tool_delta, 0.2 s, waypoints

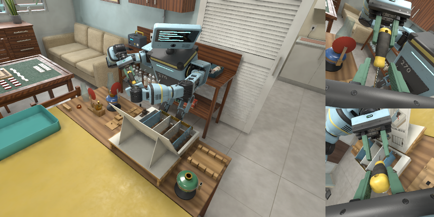R -180 567 1129, 45 64 -62, -89 38 -25, 32. L -151 594 1067, -19 18 96, 89 -37 25, 40. Base. Camera 942, 4 59 80, 100 -7 0

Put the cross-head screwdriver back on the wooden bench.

R500500500500500500468 L499500518500501500500 B500500500
